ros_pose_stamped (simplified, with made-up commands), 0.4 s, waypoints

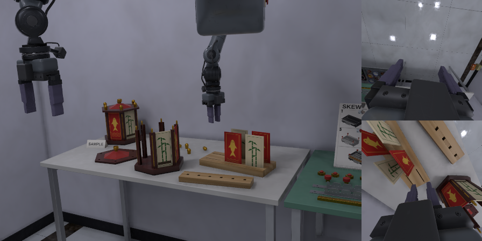R 142 -527 233, -1 0 -100, 69 72 0, 26. L 440 329 462, 0 0 -100, 94 -34 0, 94. Base. Camera -101 1151 628, 23 -95 -23, -97 -22 -5
right_pose: {position: {x: 0.1416, y: -0.5269, z: 0.2329}, orientation: {x: -0.375, y: -0.927, z: 0.001, w: 0.002}}
right_gripper: {position: 0.0260}
left_pose: {position: {x: 0.4401, y: 0.3294, z: 0.4620}, orientation: {x: -0.819, y: -0.573, z: 0.000, w: 0.000}}
left_gripper: {position: 0.0940}
base: {forward: 0.0000, left: 0.0000, turn_left: 0.000}

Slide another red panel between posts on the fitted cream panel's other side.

right_pose: {position: {x: 0.0608, y: -0.5243, z: 0.2055}, orientation: {x: -0.212, y: -0.977, z: 0.003, w: 0.002}}
left_pose: {position: {x: 0.4399, y: 0.3295, z: 0.4619}, orientation: {x: -0.819, y: -0.573, z: 0.000, w: 0.000}}
